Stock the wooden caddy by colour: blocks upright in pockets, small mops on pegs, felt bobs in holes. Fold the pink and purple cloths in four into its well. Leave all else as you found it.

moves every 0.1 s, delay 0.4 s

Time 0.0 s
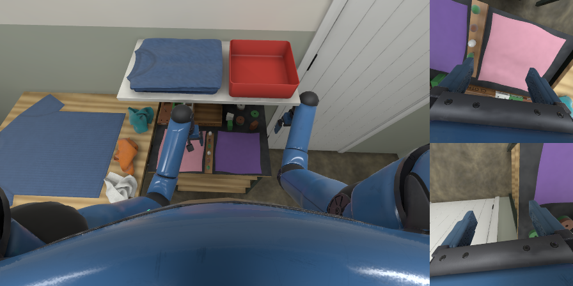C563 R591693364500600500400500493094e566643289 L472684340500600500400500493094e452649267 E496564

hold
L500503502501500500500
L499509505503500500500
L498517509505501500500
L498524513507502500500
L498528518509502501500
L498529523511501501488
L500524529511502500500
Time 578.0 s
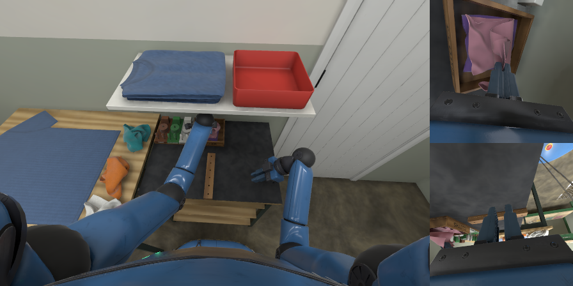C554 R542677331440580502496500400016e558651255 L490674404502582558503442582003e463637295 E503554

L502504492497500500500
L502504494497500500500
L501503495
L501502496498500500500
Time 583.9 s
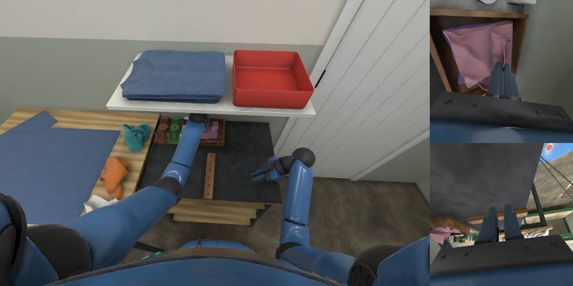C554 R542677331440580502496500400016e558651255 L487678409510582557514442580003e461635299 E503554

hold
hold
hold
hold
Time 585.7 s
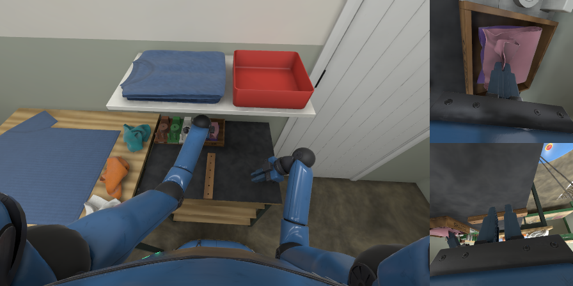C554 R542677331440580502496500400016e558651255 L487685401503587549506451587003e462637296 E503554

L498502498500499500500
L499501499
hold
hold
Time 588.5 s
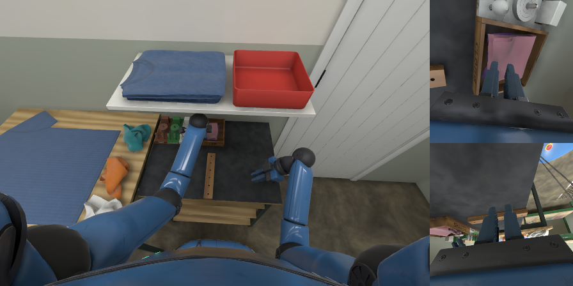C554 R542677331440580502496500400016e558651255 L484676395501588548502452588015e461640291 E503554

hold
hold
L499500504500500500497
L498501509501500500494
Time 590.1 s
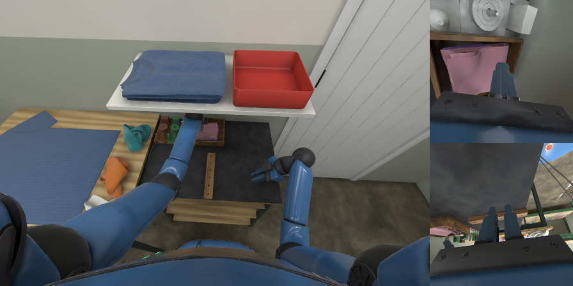C554 R542677331440580502496500400016e558651255 L478679414502582557503443582000e459633302 E503554

L499505504
L500505501
L500508500
L500510500
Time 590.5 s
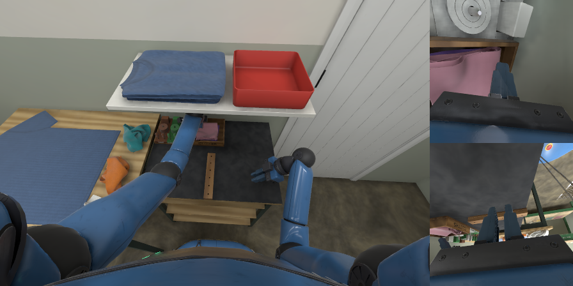C554 R542677331440580502496500400016e558651255 L478683421502582558504442582000e460626310 E503554

L500510499
L500509499
L500509500
L500507500
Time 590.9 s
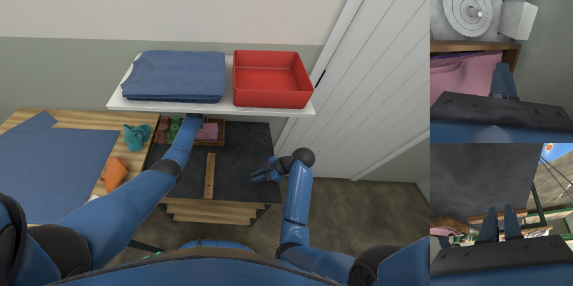C554 R542677331440580502496500400016e558651255 L478686422502582558504442582000e460625311 E503554

hold
hold
hold
hold
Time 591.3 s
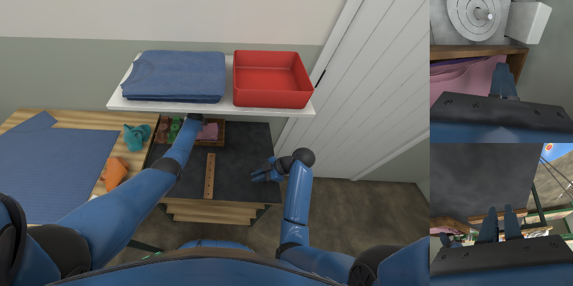C554 R542677331440580502496500400016e558651255 L478691422502582558503442582000e461624312 E503554

L500498500
L501494500
L502490500
L503487500
L505488500
L508490500
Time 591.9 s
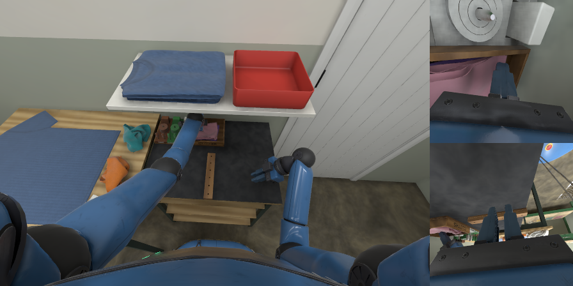C554 R542677331440580502496500400016e558651255 L478690422502582558503442582000e461624312 E503554

L512492500
L514495500
L514498500
L513500500
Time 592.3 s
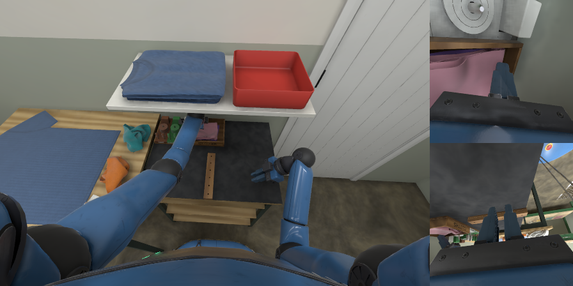C554 R542677331440580502496500400016e558651255 L479686422502582558503442582000e461625311 E503554

L510505500
L506510499
L503512500
L502512500
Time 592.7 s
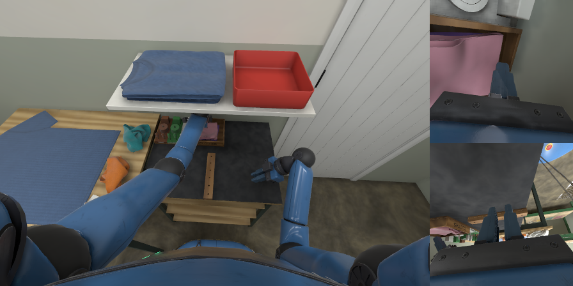C554 R542677331440580502496500400016e558651255 L485684422502582558503442582000e464624311 E503554

L501510500
L501508499
L501501499
L501494500
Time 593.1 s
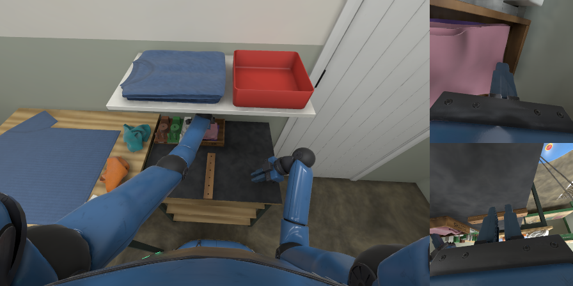C554 R542677331440580502496500400016e558651255 L488687422502582558504442582000e466621313 E503554

L501490500
L502488500
L503487499
L505488499
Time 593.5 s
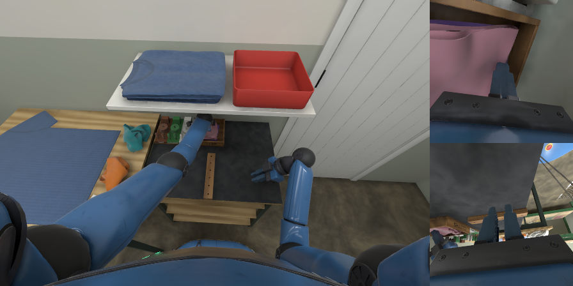C554 R542677331440580502496500400016e558651255 L488690422502582558503442582000e466620314 E503554

L509491500
L512493501
L513494500
L512496500
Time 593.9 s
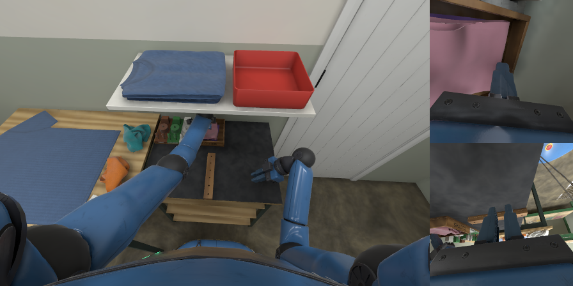C554 R542677331440580502496500400016e558651255 L489686422502582558503442582000e466622313 E503554

L511501500
L510505500
L506509500
L503513500
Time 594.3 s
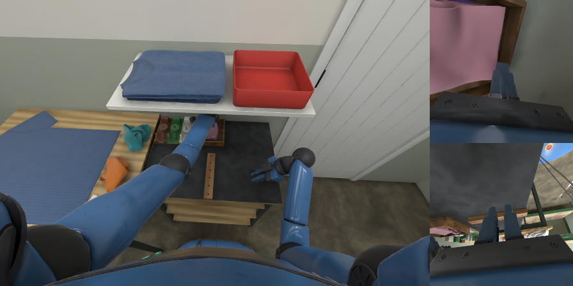C554 R542677331440580502496500400016e558651255 L494682422502582558503442582000e468620313 E503554

L501513500
L501512499
L501510499
L501507499
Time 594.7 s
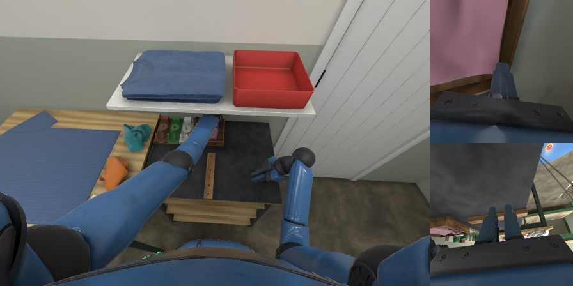C554 R542677331440580502496500400016e558651255 L498684422502582558503442582000e471617315 E503554

L500504499
L500501500
hold
hold
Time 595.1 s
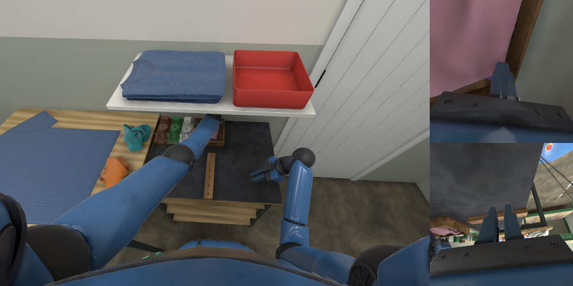C554 R542677331440580502496500400016e558651255 L498690422502582558503442581000e472613318 E503554

L499496499
L499492498
L497487496
L496484493
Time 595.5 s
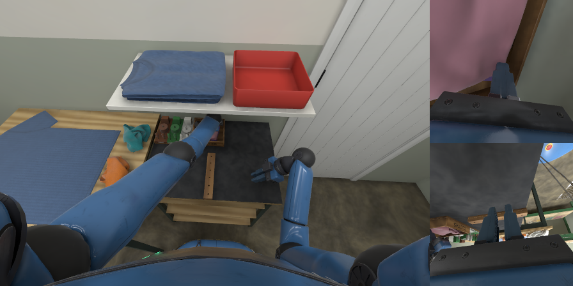C554 R542677331440580502496500400016e558651255 L499691422502582558503442581000e473612319 E503554

L492484490
L489485487499500500500
L487486485498500500500
L487487484498500500500
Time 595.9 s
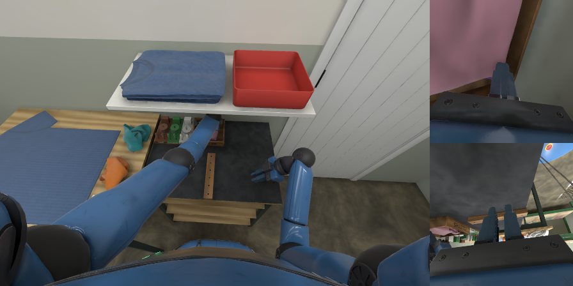C554 R542677331440580502496500400016e558651255 L498688421502582558504442582000e471617315 E503554

L486488484498500500500
L486489484497499500500
L485492483496500500500
L484494483496500501500
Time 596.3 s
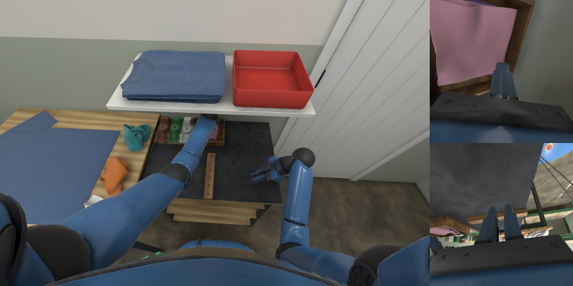C554 R542677331440580502496500400016e558651255 L493680415502583556504444583000e466629305 E503554

L484496485496500501500
L486496486497500500500
L489497489497500500500
L493498493
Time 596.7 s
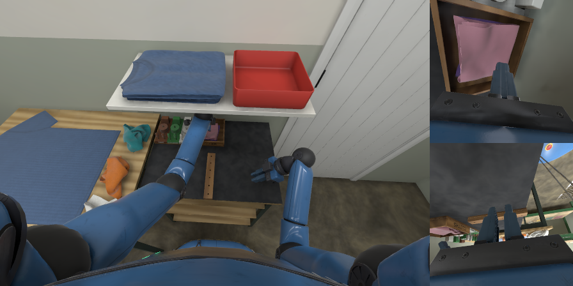C554 R542677331440580502496500400016e558651255 L488676408503585553503447585000e463633301 E503554

L496499496
hold
hold
hold
